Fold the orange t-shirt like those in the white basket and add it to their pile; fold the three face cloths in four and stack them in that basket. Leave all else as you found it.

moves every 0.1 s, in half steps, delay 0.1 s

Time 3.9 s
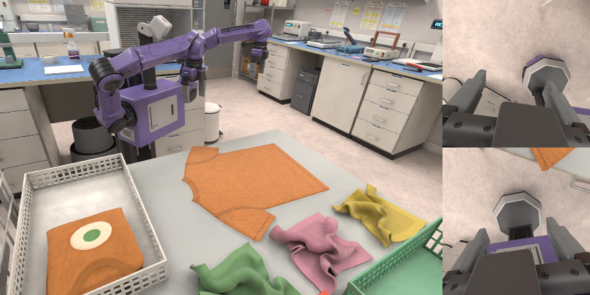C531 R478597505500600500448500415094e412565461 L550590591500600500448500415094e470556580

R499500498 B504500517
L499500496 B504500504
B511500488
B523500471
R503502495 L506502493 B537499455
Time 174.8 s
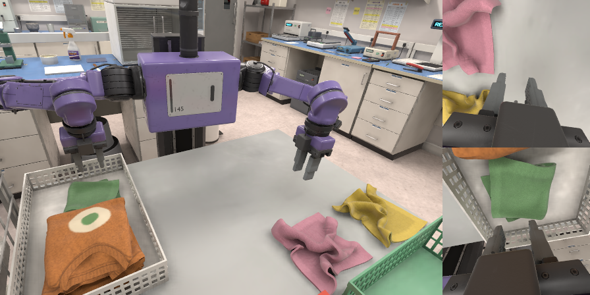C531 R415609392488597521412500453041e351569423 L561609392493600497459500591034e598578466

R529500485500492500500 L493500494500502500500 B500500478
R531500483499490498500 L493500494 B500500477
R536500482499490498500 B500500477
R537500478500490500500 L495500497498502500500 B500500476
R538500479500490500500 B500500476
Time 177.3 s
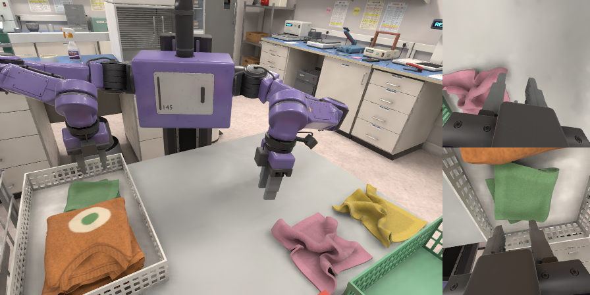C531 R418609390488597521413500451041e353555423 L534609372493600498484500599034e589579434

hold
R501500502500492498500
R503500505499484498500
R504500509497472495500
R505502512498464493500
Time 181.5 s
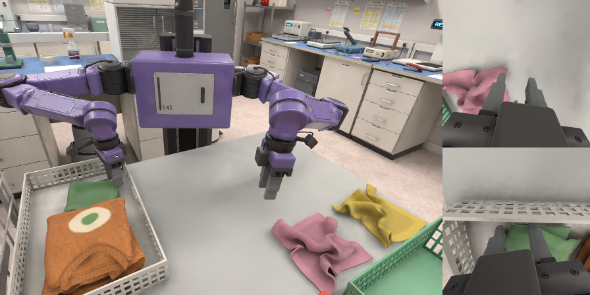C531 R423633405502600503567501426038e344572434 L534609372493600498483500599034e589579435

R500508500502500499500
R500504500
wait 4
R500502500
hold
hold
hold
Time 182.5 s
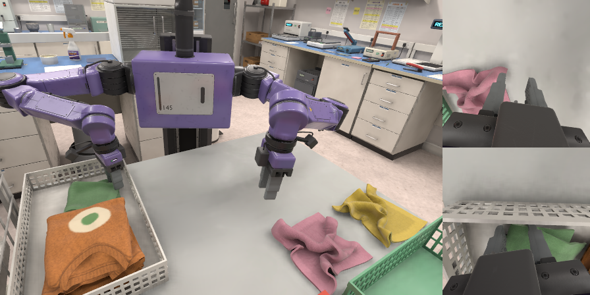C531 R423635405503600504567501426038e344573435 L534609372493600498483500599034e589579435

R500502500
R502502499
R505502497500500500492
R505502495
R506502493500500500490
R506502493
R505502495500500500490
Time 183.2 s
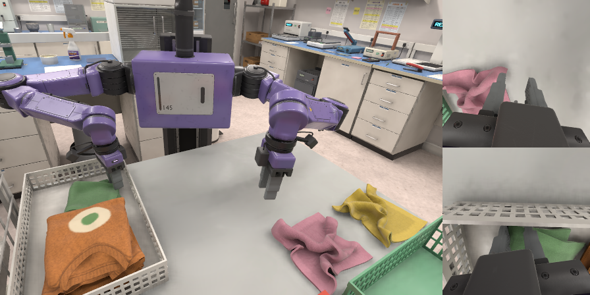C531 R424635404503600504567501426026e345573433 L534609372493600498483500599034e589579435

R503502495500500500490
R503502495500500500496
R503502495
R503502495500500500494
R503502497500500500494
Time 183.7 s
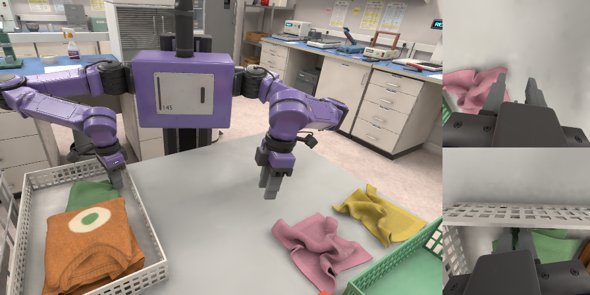C531 R425635403503600504567501426006e346573432 L534609372493600498483500599034e589579435

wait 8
R500504500
R500502500
hold
hold
hold
hold
R500504500
hold
R500502500
hold
hold
hold
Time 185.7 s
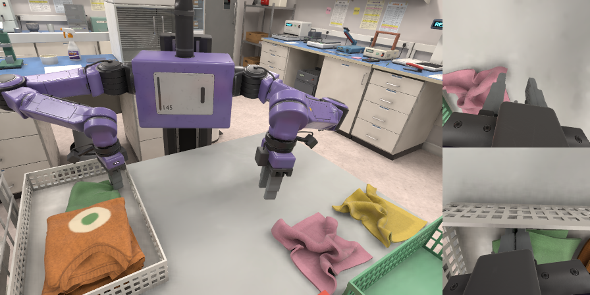C531 R425635403503600504567501426006e346573431 L534609372493600498483500599034e589579435

hold
hold
R500504500
hold
R500502500
hold
hold
hold
hold
R500504500
hold
R500502500
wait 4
R500504500
hold
R500502502
hold
hold
R500502500500500500490
hold
R500504500
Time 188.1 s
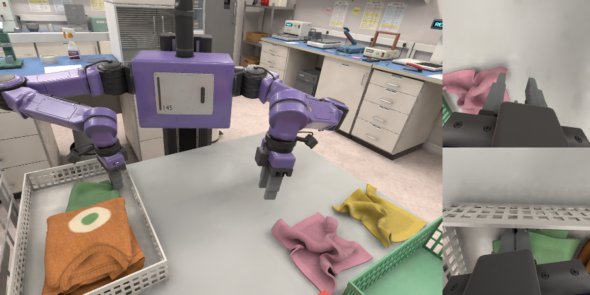C531 R425635403503600504567501426005e346573431 L534609372493600498483500599034e589579435

hold
R500502500
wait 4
R498494500504498499500
R494484499506496500500
R491472496508492500500
R485464496510490501500
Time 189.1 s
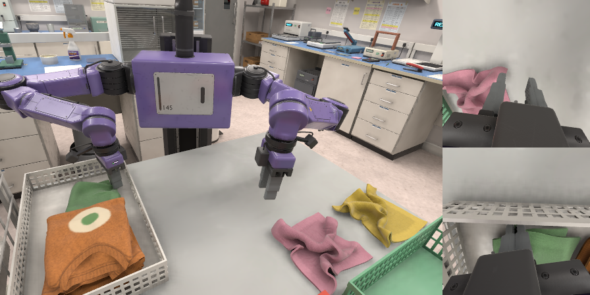C531 R424633402503600507568503427005e346572432 L534609372493600498483500599034e589579435

R481460495512488501500
R475462494512486501500
R471464493512484501500
R467468492510484502500
R463470492508484502500
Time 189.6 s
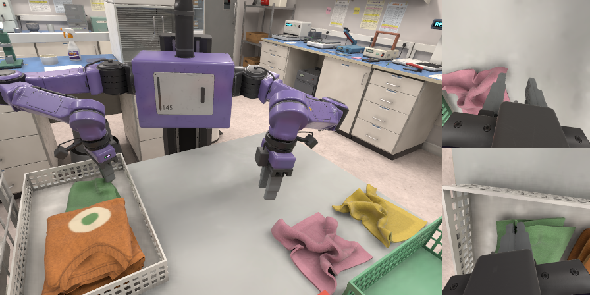C531 R419626401502599515575508434005e345569433 L534609372493600498483500599034e589579435

R461472492508484502500
R465478493506486501500
R470486494506488501500
R482492497
hold
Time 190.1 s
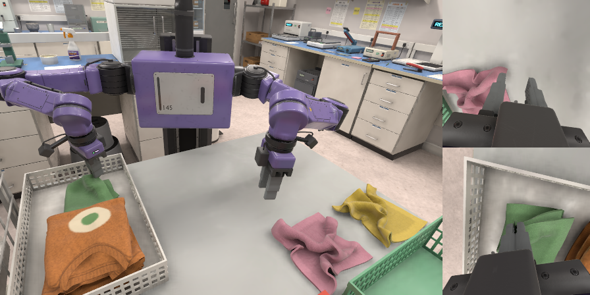C531 R413621400499598519580512442005e343568436 L534609372493600498483500599034e589579435

hold
hold
R500504506500498502500
R501508513500496502500
R503516519497494503500
R505522522497494503500
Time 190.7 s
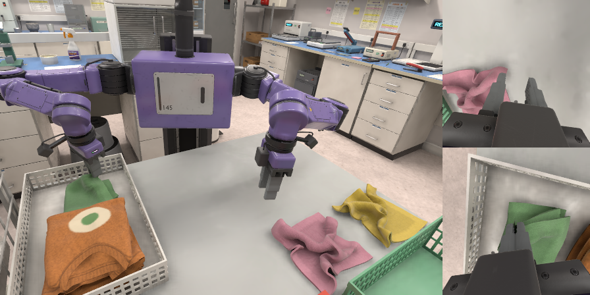C531 R412622400498598519581512442005e343568436 L534609372493600498483500599034e589579435

R507526520497494503500
R508528517
R509532513498496501500
R510532511498498501500
R509528506
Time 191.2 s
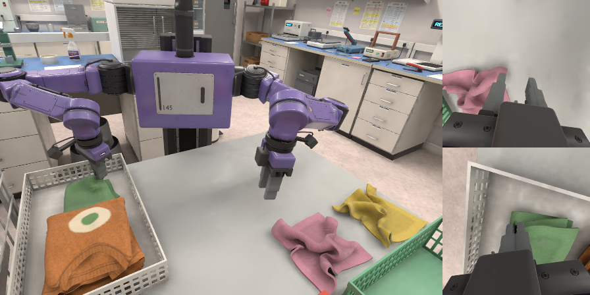C531 R414627404496598517582513445005e343569436 L534609372493600498483500599034e589579435

R507522506
R503514503
hold
hold
hold
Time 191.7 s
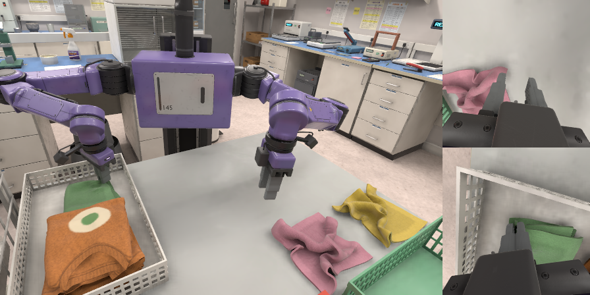C531 R415631405495599516582513445005e343570436 L534609372493600498483500599034e589579435

R504502501500502500500
R507502504498504500533
R507498504
R505494503
R502492500
hold
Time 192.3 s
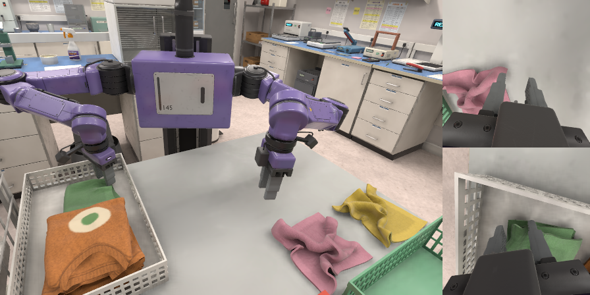C531 R416631406496599515581512443038e343570435 L534609372493600498483500599034e589579435

hold
hold
R499486498
R497468495500502500500
R499446489
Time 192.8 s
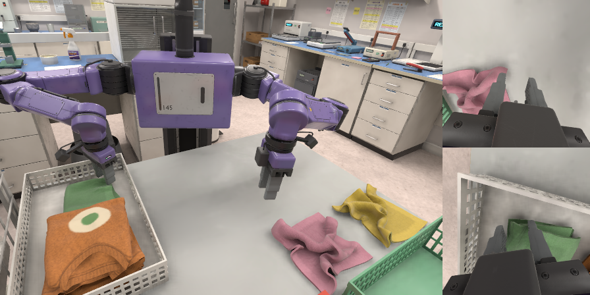C531 R416630405496599515581512443038e343570435 L534609372493600498483500599034e589579435

R500434484502504500500
R506428477500508500500e509486482
R513428472498516500497
R521432466496520499500
R526436461494524499500
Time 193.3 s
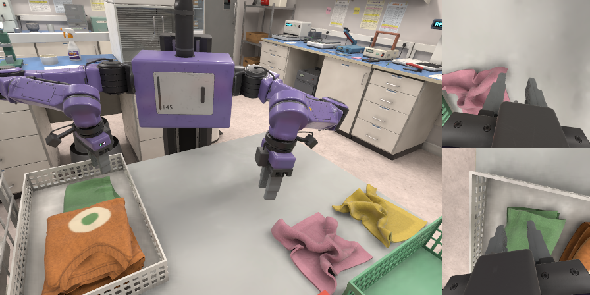C531 R417616401497599515578511438035e344567434 L534609372493600498483500599034e589579435

R534440455494524499500
R542444451494524499500
R541454455494520499500
R534466463496516499500
R520480478496510499500
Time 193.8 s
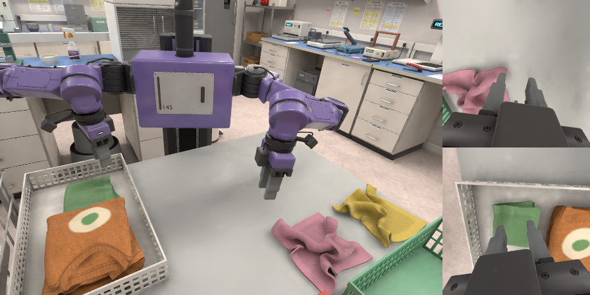C531 R424604392500599511567508426035e350561425 L534609372493600498483500599034e589579435

hold
hold
hold
hold
R515502489500506500500 L497500495
R531502477500512500500 L491500487500502500500
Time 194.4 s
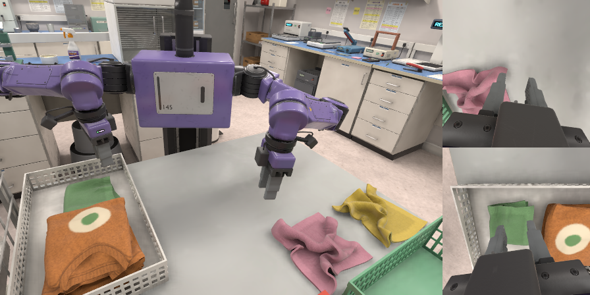C531 R426603390501600510564507424035e352560423 L534609372493600498483500599034e589579435

R554504458498520500500 L485502478
R568504445498526500497 L483502471500504502500
R578504437497530497500e563494440 L479502468500504502500
R582504436497530497500e567498441 L477502467500506502500
R582504436495532497500e570502444 L477502469
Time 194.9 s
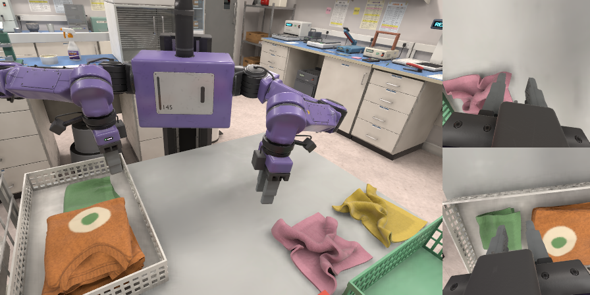C531 R438603381503600509551506414032e363558411 L531609367492600499485500599034e585579430

R582504436494532499500 L477500467500504502500
R582504436494532499500 L477500467500504502500
R583504435494530499500 L477500467500506502500
R583504435497530497500 L477502467
R583506435497532497500 L477502467500504502500e469508476
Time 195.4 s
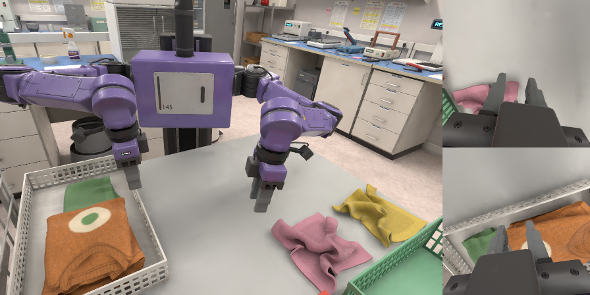C531 R455604368505600505531503405032e380556401 L526610360491600499489500599034e579579424

R583504435495532497500 L475502467500504502500e465512475
R580504438495532497500 L477502469500504502500e467512477
R567504447494526499500 L480502474500504502500e475504483
R552504460496520499500 L487500480e481502487
R531502475 L491500487e489500493
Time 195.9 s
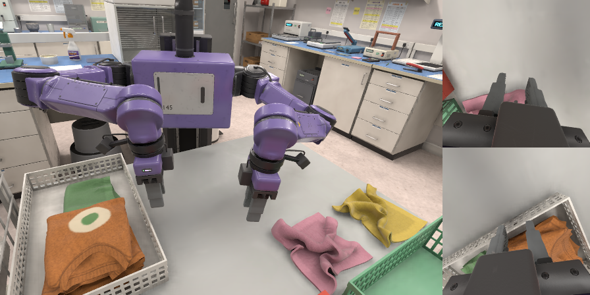C531 R472605355507600502511501401032e396556396 L522610354490599500492500600034e573581419

hold
hold
hold
hold
B500500503
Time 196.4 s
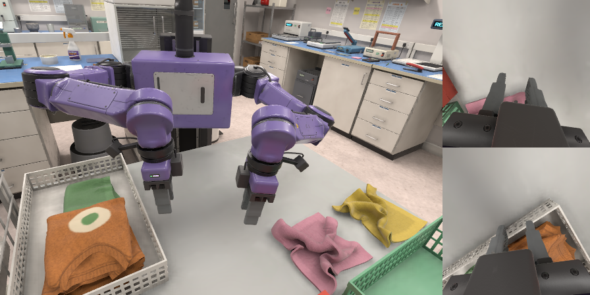C531 R474605353507600501507500400032e399556396 L521610353490599499492500600034e572581419

B500500514
B500500531
R504500501 L504500501 B500500547
B500500559
R506500501 L505500503 B500500567
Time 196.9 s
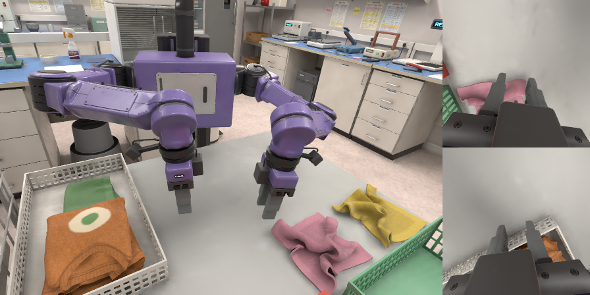C531 R488605354507600501517500401032e406556391 L534610358490599498483500598034e577581427

B500500572
L501498502 B500500573
B500500570
B500500563
L498500500 B500500552
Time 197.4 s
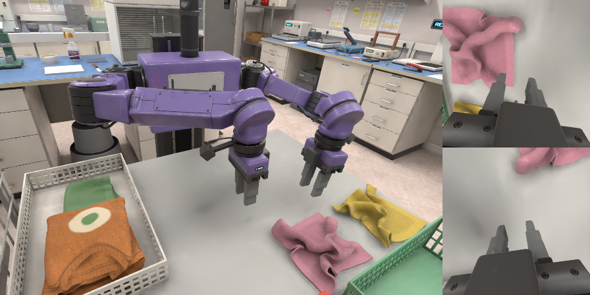C531 R525605365506600503544500410032e439556377 L569610382491599496456500590034e591581463

B500500538
R496498499 B500500522
L495500497
R495500497
hold
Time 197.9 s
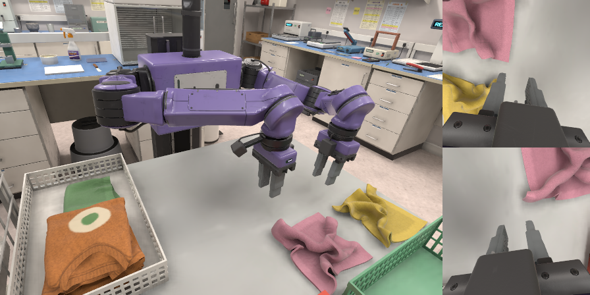C531 R534605370506600504551500414032e447556375 L576610390491599495449500586034e593581472

R498500500
hold
hold
hold
R500500502499508498497 L499500498
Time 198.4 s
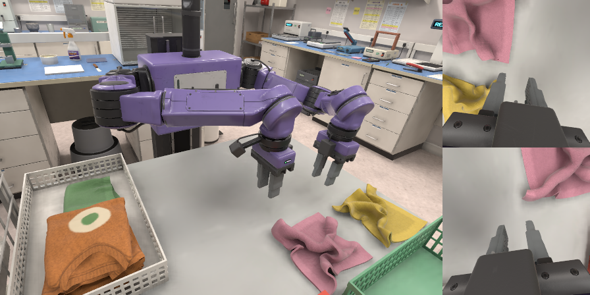C531 R534605370506600504550500414032e447556375 L576610390491599495449500586034e593581472

R499500504495514495500
R501502504492526490500 L501502494
R501504504491532487500 L502504492
R501506504491538487500 L501504490500500498500
R501506504491540487500e476494496 L500506492
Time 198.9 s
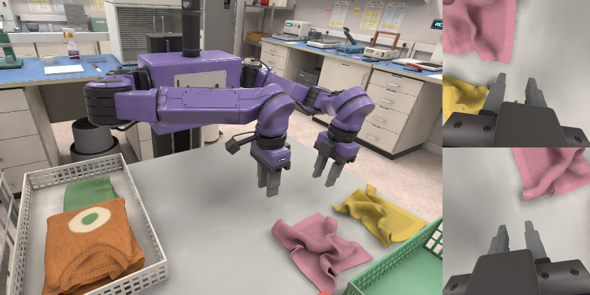C531 R534606370512599498537494407029e444555374 L576611389491599495449500586034e593581471

R503506505489540485500 L500506492
R503510505489540485500 L502508492500500500497
R503510505489540485500 L500508492
R503512503489540485500 L500510492
R504512501489540485500e494492500 L500510492500500498500
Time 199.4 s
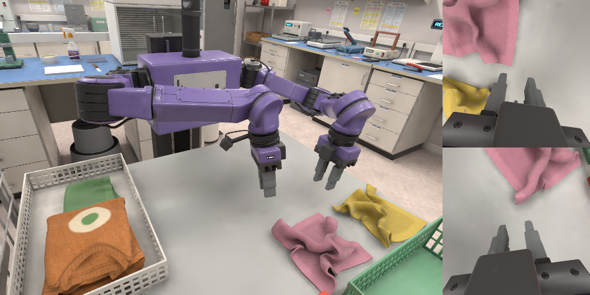C531 R535608371520597485505484401029e440552374 L576612387492600495449500586031e591581469

R504514501489540487497e498494501 L502512492
R504514501489540487497 L502512490
R506516501489538487500 L502514490
R506516501489538485500 L502512492
R506518500489540485500 L502514492
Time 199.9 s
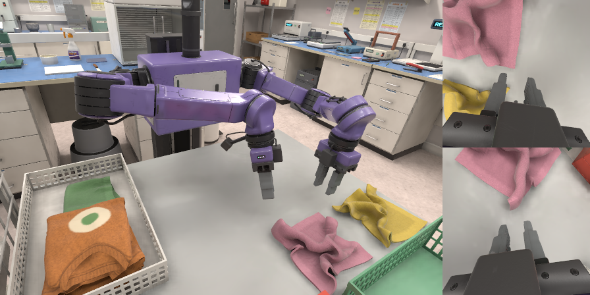C531 R536611371524593471475477406026e440550374 L577615385492600496449500586031e590582468

R504518499489540485500e515490506 L502514492500500498500
R506518500489540485500e521496505 L502516492500500498497
R504520499489540485500 L502516492500500498497
R506520500489540485500 L502516492
R506520500489540487500 L502516492
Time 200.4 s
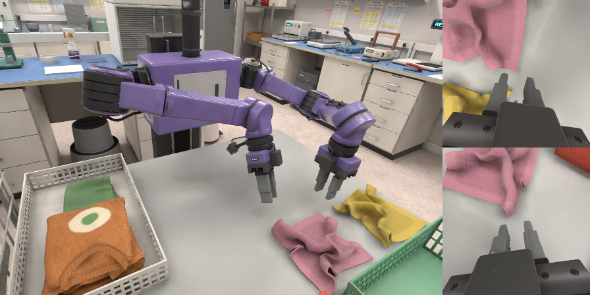C531 R537615371523588459449475418026e443549375 L577618383493600496449500586028e589583467

R506518500489540487500 L501516494
R506520500489540485500 L501516494e492514492
R504520499489540485497 L502516492
R504522499489540485500e541500517 L502518492500502498500
R506522500489540487500e543504517 L504520493
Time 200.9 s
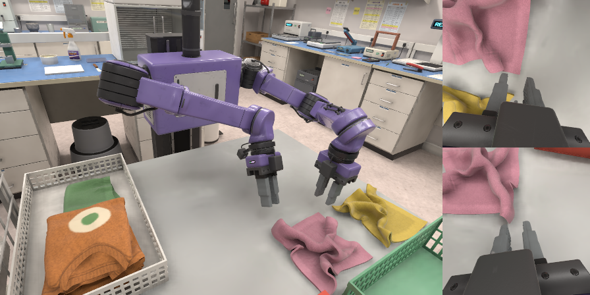C531 R538619371518582446425476438023e451546379 L578621382493600496449500586028e588585466

R509526498489540487500 L501520494
R511528497489540485500 L503520495500500500500
R514532495489540485500 L503524495
R514532495489538485500 L503526495
R513528497491532487500 L501522494
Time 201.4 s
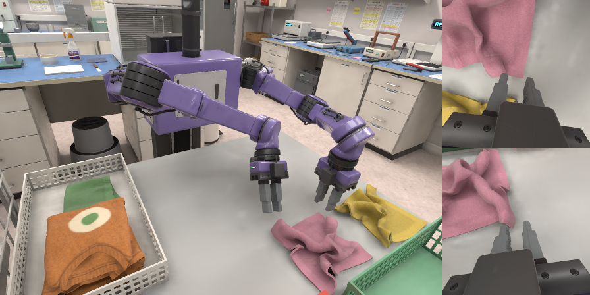C531 R540625370508576435408481467023e463548384 L578627380494600497450500587028e586588464

R511522499494524490500e533518517 L501516496
R504512499495514495500
R502506499 L499504498
hold
R500500500
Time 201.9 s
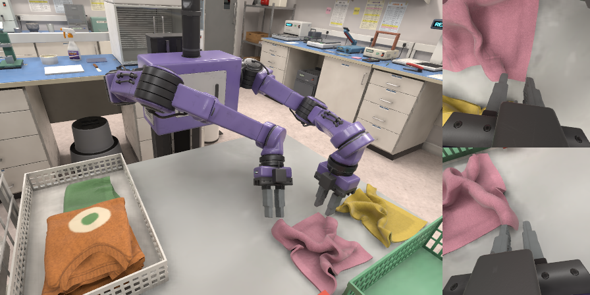C531 R542628370504573432404484478023e467550387 L578629380494600497450500587028e586589464

L500500500
hold
R500502498 L500504500
R501506494 L501514502
R503514488502500500500 L501524502
R505520481 L501532502
R506526477 L500532500e493520502
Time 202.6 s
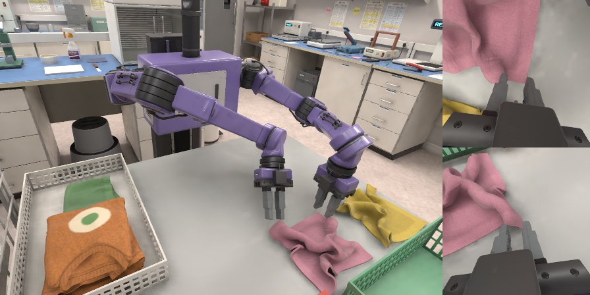C531 R542630368504574432404484477023e468552386 L579632380494600497450500587028e586590465

R505530474 L500530500
R503528474 L498522500
R500522477 L500514500
R500516485 L500508500
R500508492500500500497
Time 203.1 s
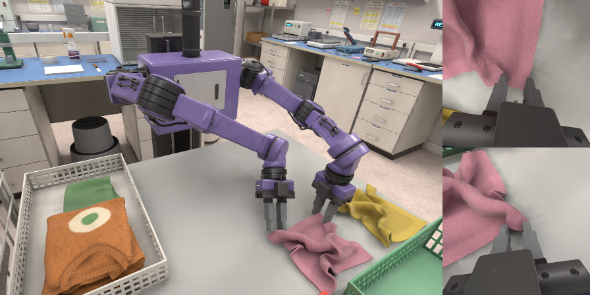C531 R543635363504574433404484477023e468555386 L579636380494600497450500587028e585593465

hold
hold
hold
R498500500500500500490
R498500500500500500490
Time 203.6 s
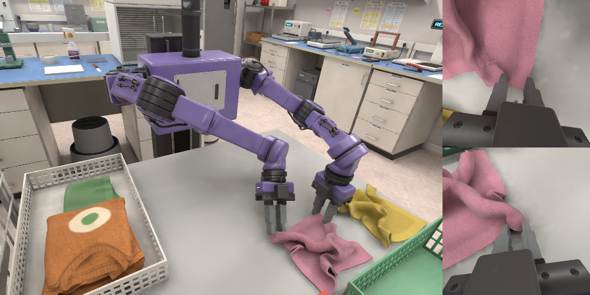C531 R543636363504574433404484477010e468556386 L579637380494600497450500587028e585593465

R500500500500500500495
R500500500500500500495
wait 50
L500502500
L500504500
hold
L500506500
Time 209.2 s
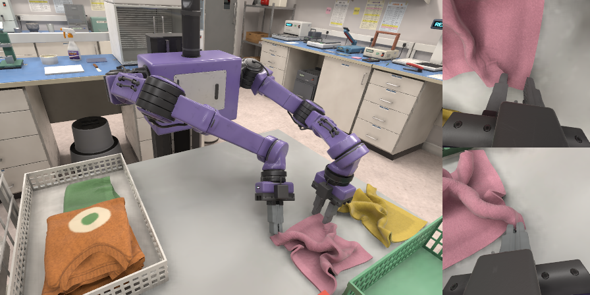C531 R543636363504574433404484477003e468556386 L579637380494600496450500587028e585593465

hold
L500506500
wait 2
L500506498
L503506497
L503506495500500500490
L504506493500500500490
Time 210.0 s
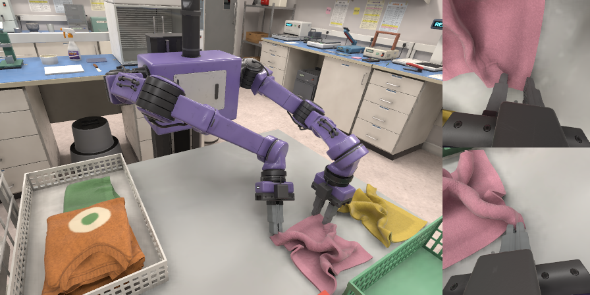C531 R543636363504574433404484477003e468556386 L579637380494600496450500587025e585593465

L504504493502500500492
L504504493
L503506495502500500495
L503506497500500500495
hold
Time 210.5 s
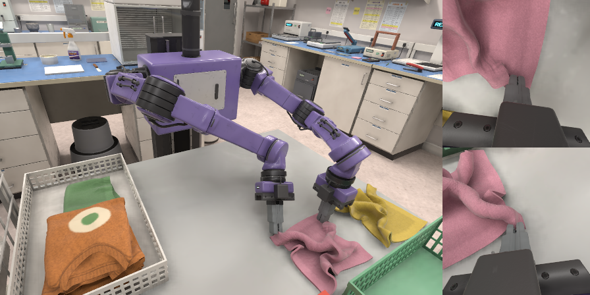C531 R543636363504574433404484477003e468556386 L579638378494600497450500587000e584592463

L500506500
hold
hold
hold
L500508498
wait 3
L500506500
hold
hold
L500508498
hold
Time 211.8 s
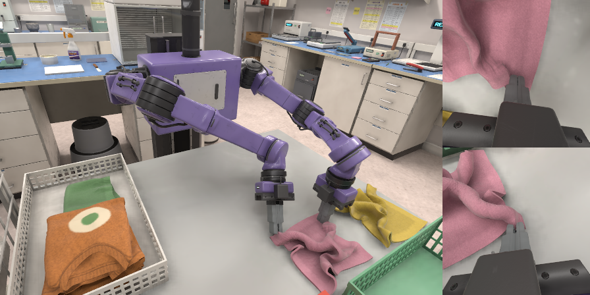C531 R543636363504574433404484477003e468556386 L579638378494600496450500587000e584592464

hold
hold
L500506500
hold
L500508498
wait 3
L500506500
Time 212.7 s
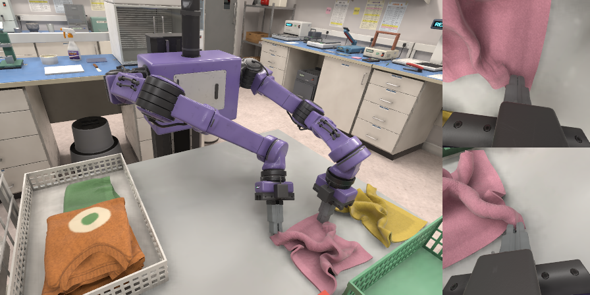C531 R543636363504574433404484477003e468556386 L579638378494600496450500587000e584592463

hold
L500508498
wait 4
L500506500
hold
L500508498
hold
hold
hold
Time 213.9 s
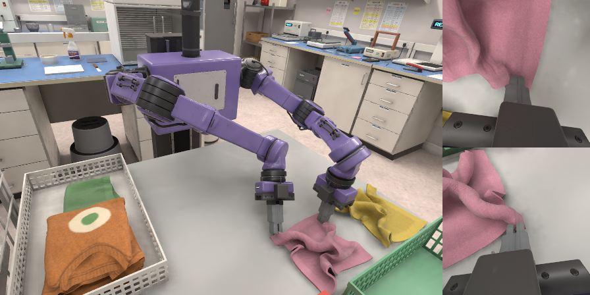C531 R543636363504574433404484477003e468556386 L579638378494600496450500587000e584592464

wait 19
L500502500
L500496500500500500508
L498488500
L496480499501498502522
L494474500
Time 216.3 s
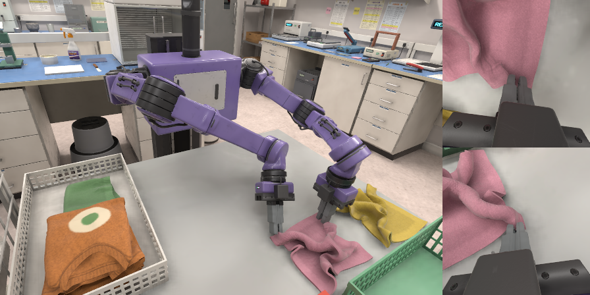C531 R543636363504574433404484477003e468556386 L579636378494600496450500587028e584591463

L493472502500500500510
L493476502
L493484502
hold
L498496501
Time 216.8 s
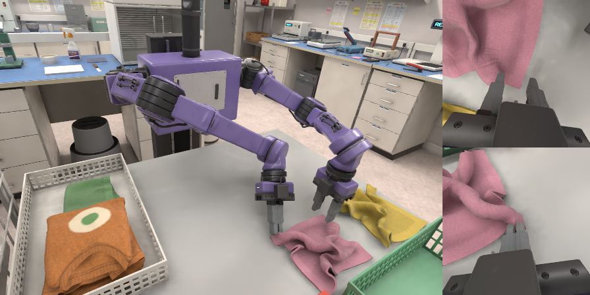C531 R543636363504574433404484477003e468556386 L578632379494600496450500587038e585589463

hold
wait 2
L500502500500500500489
L500504500500500500477
L502510500
L502514500
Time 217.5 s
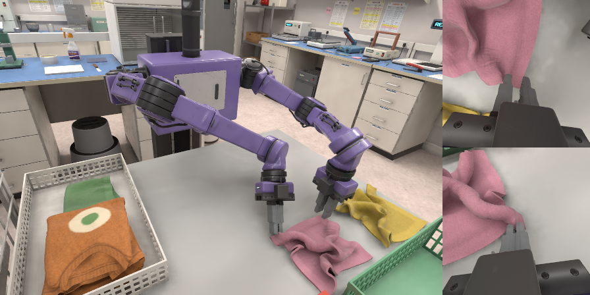C531 R543636363504574433404484477003e468556386 L578632379494600496450500587015e585589464

L500520500e495516503
L500524500
L500524500
L500520500
hold
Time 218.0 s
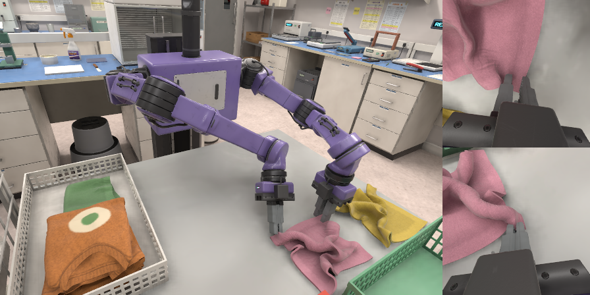C531 R543636363504574433404484477003e468556386 L578636379494600496450500587015e584592464

hold
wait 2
L500502500
hold
L500504500
L500504500
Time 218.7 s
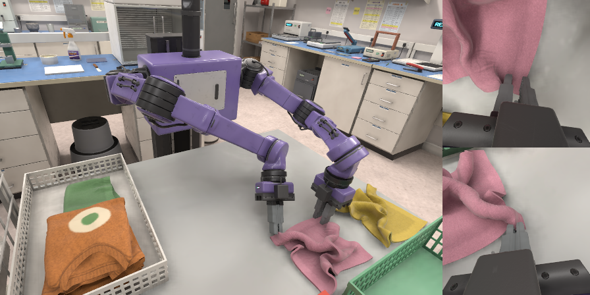C531 R543636363504574433404484477003e468556386 L578638379494600496450500587015e584592464

L500506502
L496504507
L495504513
L491502520502500500497
L488502524502500500496
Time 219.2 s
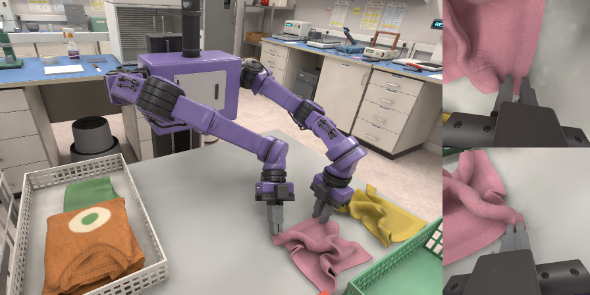C531 R543636363504574433404484477003e468556386 L578638380494600496450500587015e585592465

L487504528
L487504528500500502503
L486504530
L486504530
L487504528502500500500
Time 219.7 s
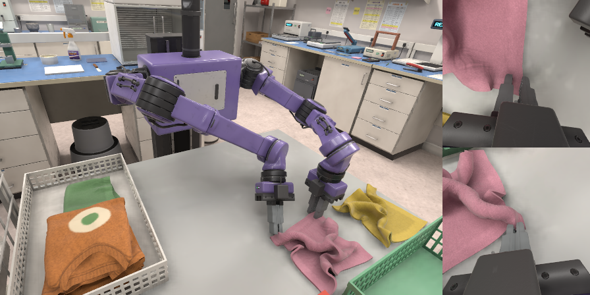C531 R543636363504574433404484477003e468556386 L575638385494600496450501587014e588593470

L490504524
L491504518
L495504513
L496504509
hold
